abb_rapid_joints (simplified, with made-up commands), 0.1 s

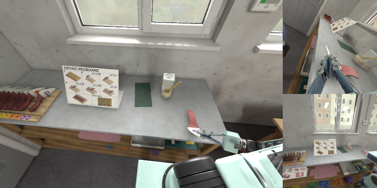R joints 74 74 10 91 33 81 -36, 316 -188 68, 32 91 -28, 64 1 76, 3. Torso joints 408. Base. Head 6 49. Camera -2 143 762, 66 7 -75, 10 -99 0
MoveAbsJ [73.7,74.0,9.7,90.8,33.4,80.9,-35.9], v10, fine, tool0;
g_MoveTo 2.8;
Set_torso [407.9];
Set_base [0.0,0.0,0.0];
Set_head [5.8,48.8];

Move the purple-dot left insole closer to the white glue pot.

MoveAbsJ [73.5,73.4,10.0,93.3,33.7,79.2,-36.8], v100, fine, tool0;
g_MoveTo 0.0;
Set_base [0.0,0.3,0.0];
Set_head [5.6,48.7];
